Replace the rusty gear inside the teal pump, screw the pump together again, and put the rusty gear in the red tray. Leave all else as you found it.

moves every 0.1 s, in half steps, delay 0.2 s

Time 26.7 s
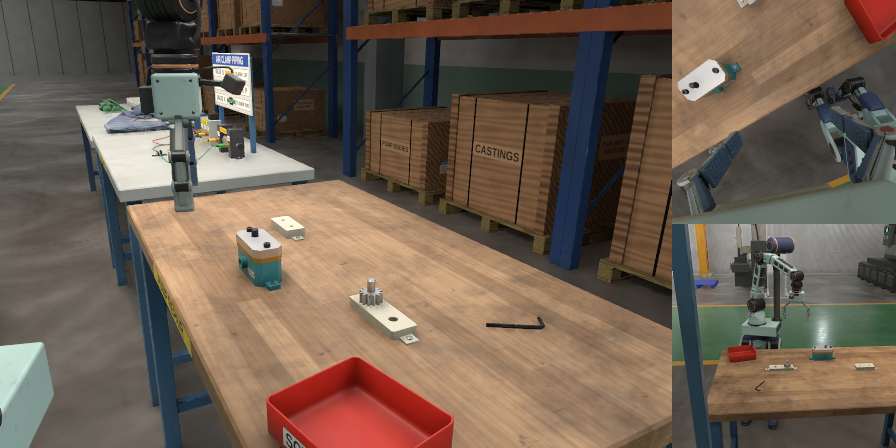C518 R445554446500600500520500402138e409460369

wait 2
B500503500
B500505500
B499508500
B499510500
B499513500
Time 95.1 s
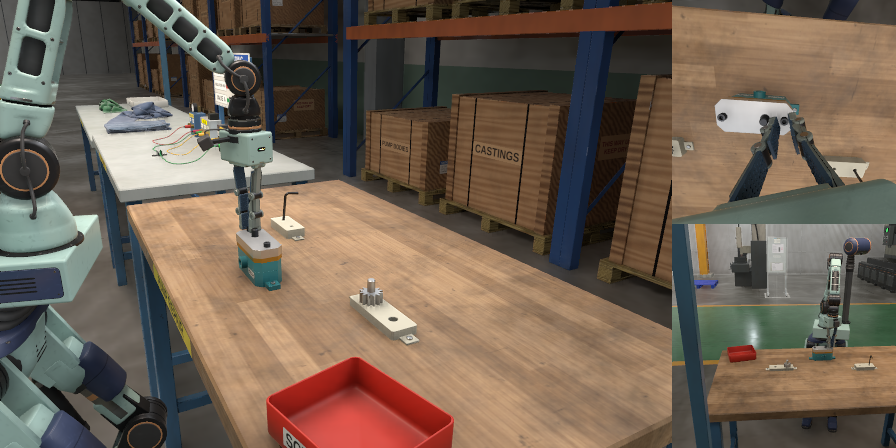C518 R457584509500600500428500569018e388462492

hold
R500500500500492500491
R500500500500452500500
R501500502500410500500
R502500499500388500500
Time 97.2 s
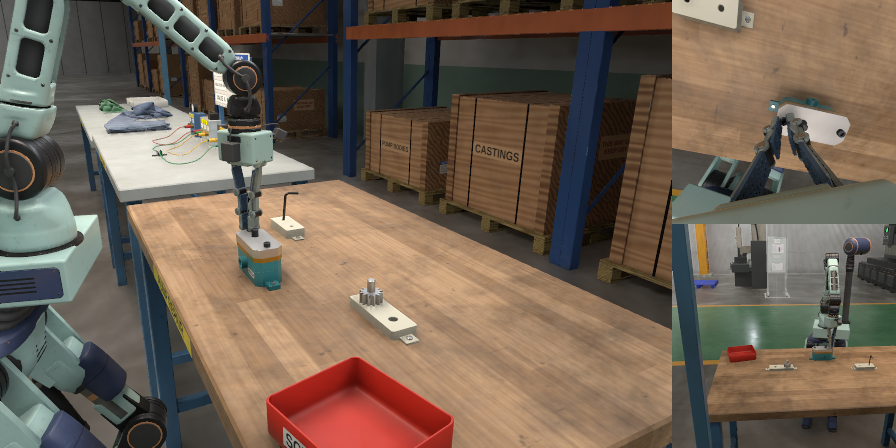C518 R457583509500600499588500453011e390462486

R503500500501384502500
R503500500500384500500
R503500500500386500500
R503500500500386500500
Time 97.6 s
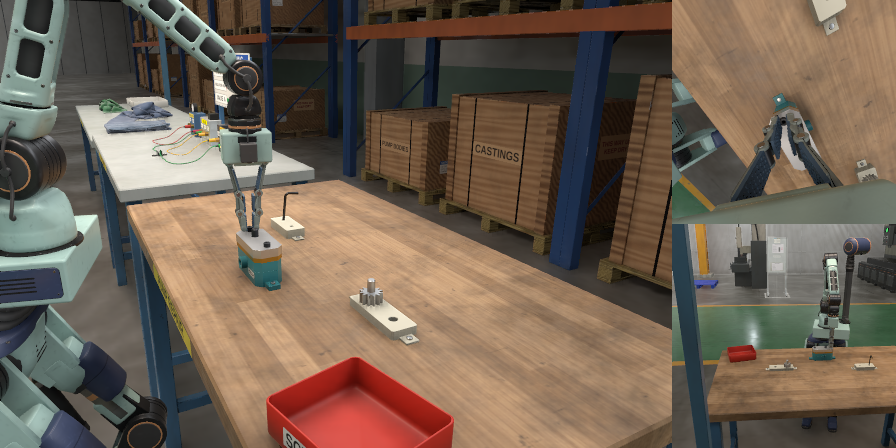C518 R457583509500600500593501537011e391462484

R503500500500394500500
R503500500500432500500
hold
R502500499502496499500
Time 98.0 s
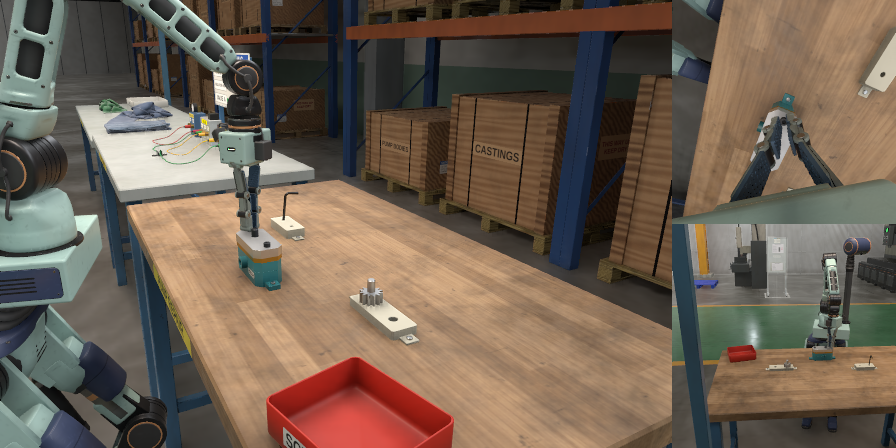C518 R457583509500600499534501594011e391462483

hold
hold
R503500500500550500510
R503500500500598500507
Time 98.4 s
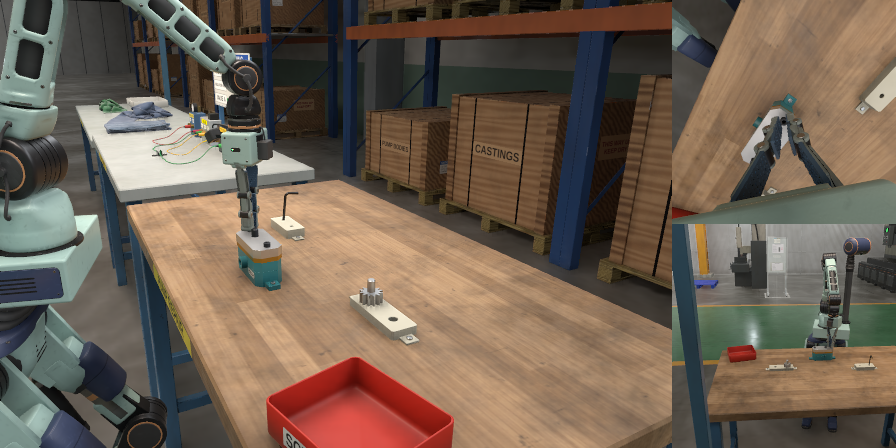C518 R457583509500600500523500597011e391462482

R500502500500616500500
R497500500499618498500
R498500501499616498500
R500500500500616500500
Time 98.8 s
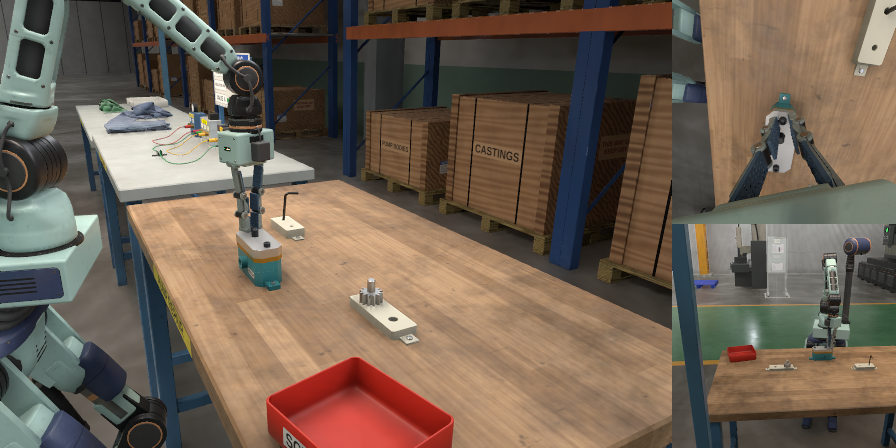C518 R457583509500600500572500569018e391462483

R502500499500618500500
R500500500500618500500
R498500501500618500500
R500500500500614500500
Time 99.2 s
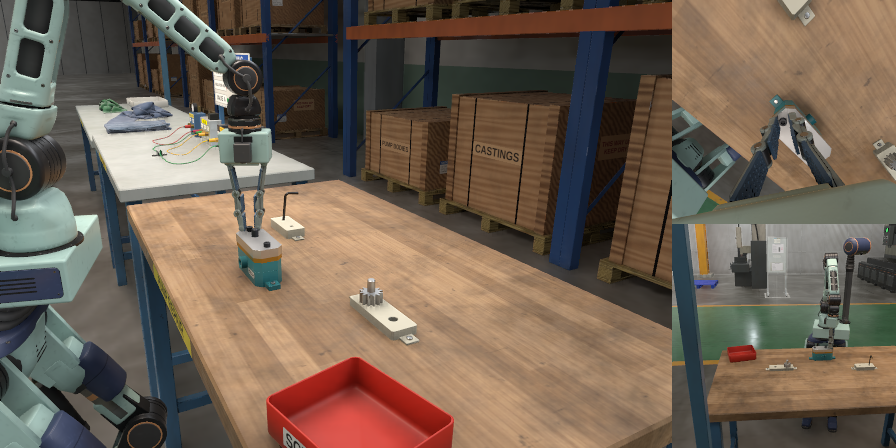C518 R457583509500600500599500490018e390462485

R500500500499616498500
R500500500499616498500
R500500500500618500500
R500500500502618499500
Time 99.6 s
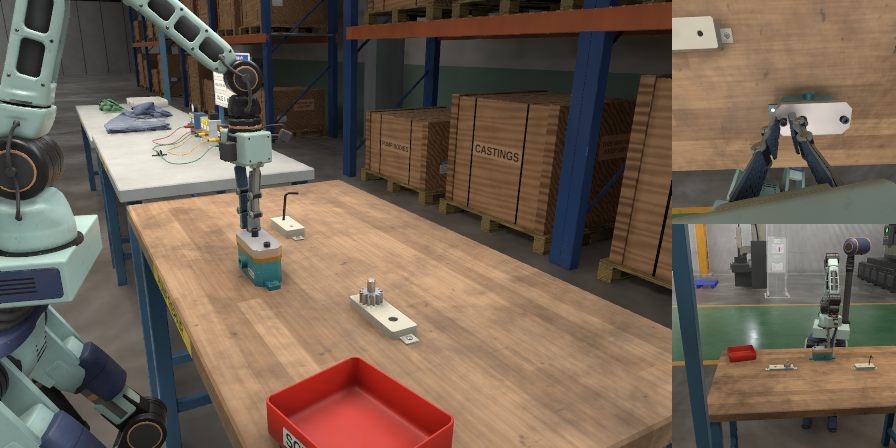C518 R457583509500600499556500417018e390462487

R500500500500616500500
R500500500500616500500
R501500502499614498500
R500500500499618498500
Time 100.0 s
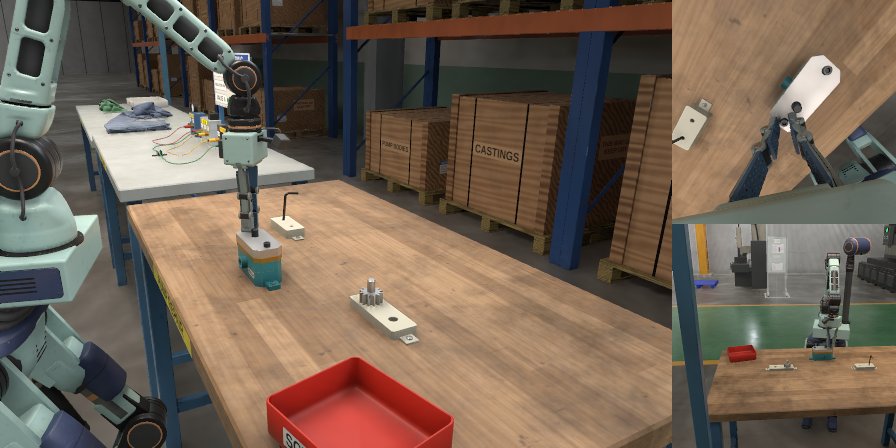C518 R457583509500600500471500404018e389462488

R500500500500614500500
R500500500502616499500
R500500500499616498500
R500500500499618498500
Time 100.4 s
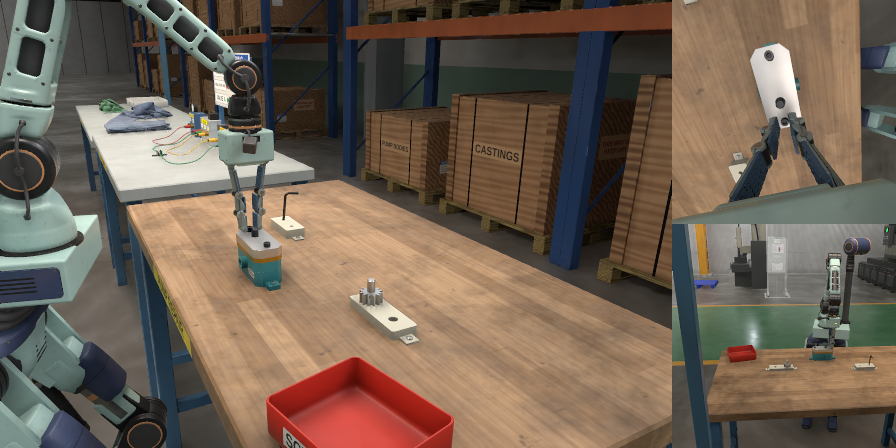C518 R457583509500600500408500460018e389462490

R500500500500616500500
R500500500500598500491
R500500500500520500500
R500500500500434500500
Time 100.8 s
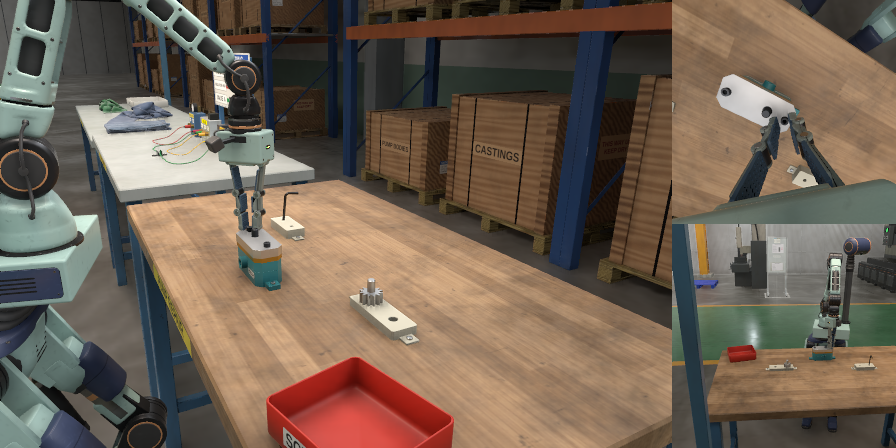C518 R457583509500600500410500544018e388462492

R502500499500392500500
R502500499500384500495
R502500499500384500500
R503500498500384500504
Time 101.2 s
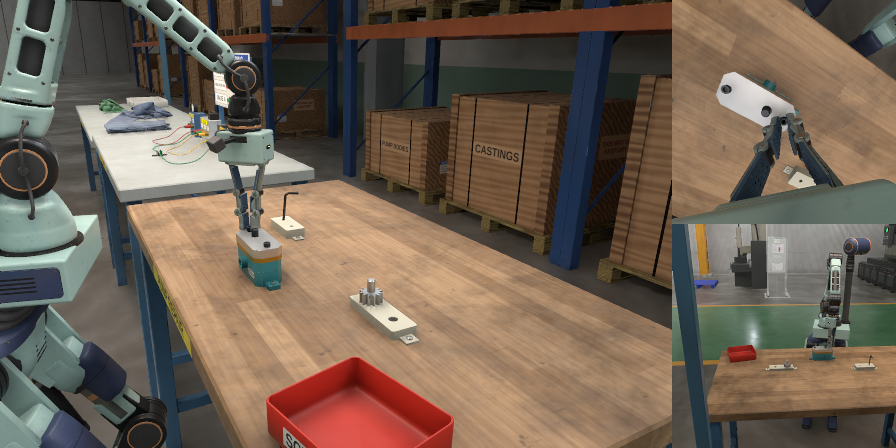C518 R457583509500600500402500519012e388462491

R503500498500384500500
R503500498500382500500
R504500499500382500500
R504500499500384500500
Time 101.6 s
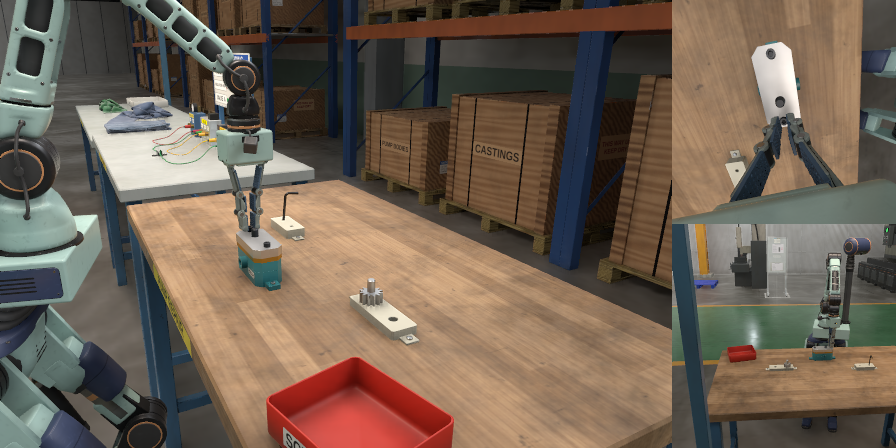C518 R456583509500600500422500438012e388462490

R504500499500384500500
R504500499500382500500
R506500501500384500500
R506500501500384500500
